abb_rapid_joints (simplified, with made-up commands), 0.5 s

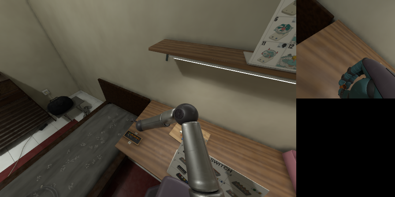R joints -37 68 35 87 81 -55 -55, 412 452 84, 0 -1 -100, 100 5 0, 4, tips 15 37 124, 23 56 126, 6 56 126, -10 41 60, -22 41 54. Torso joints 805. Base. Camera 13 200 895, 62 38 -69, 52 -85 0
MoveAbsJ [-37.1,67.9,34.9,87.1,80.6,-55.1,-55.3], v10, fine, tool0;
g_MoveTo 3.6;
Set_thumb [15.5,37.1,124.4];
Set_index [23.5,55.5,125.8];
Set_middle [6.5,55.8,125.9];
Set_ring [-9.8,40.9,59.7];
Set_little [-21.7,41.0,53.8];
Set_torso [804.6];
Set_base [0.0,0.0,0.0];

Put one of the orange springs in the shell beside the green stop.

MoveAbsJ [-47.8,70.5,38.1,83.5,75.0,-49.3,-67.3], v300, fine, tool0;
g_MoveTo 0.1;
Set_thumb [15.6,44.2,122.1];
Set_index [22.8,52.3,124.3];
Set_middle [6.2,52.0,124.0];
Set_ring [-9.8,41.0,59.6];
Set_little [-21.1,40.2,54.6];
